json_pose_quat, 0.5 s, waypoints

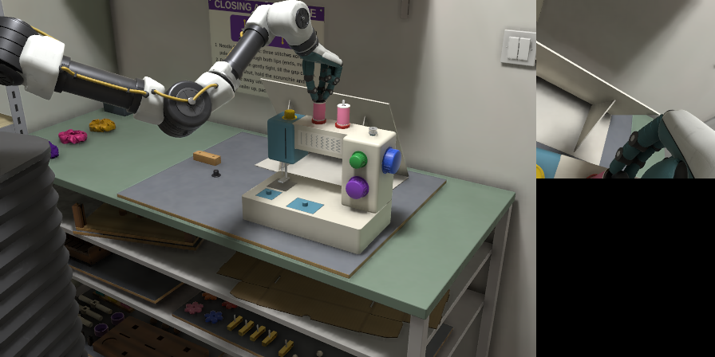R 522 -618 1128, 0 0 -100, 87 -49 0, 8, tips 14 34 124, 24 56 126, 6 58 125, -10 43 57, -21 42 52. Base. Camera -852 -1004 1570, 85 32 -42, 34 -94 -2
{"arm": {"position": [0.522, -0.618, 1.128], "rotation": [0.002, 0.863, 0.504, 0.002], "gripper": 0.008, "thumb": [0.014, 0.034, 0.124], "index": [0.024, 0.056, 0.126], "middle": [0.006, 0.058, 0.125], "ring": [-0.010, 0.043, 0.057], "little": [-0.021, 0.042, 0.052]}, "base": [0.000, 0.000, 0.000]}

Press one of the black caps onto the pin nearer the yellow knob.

{"arm": {"position": [0.522, -0.617, 1.130], "rotation": [-0.001, 0.863, 0.505, 0.000], "gripper": 0.016, "thumb": [0.014, 0.029, 0.125], "index": [0.024, 0.060, 0.126], "middle": [0.006, 0.063, 0.125], "ring": [-0.010, 0.043, 0.058]}}
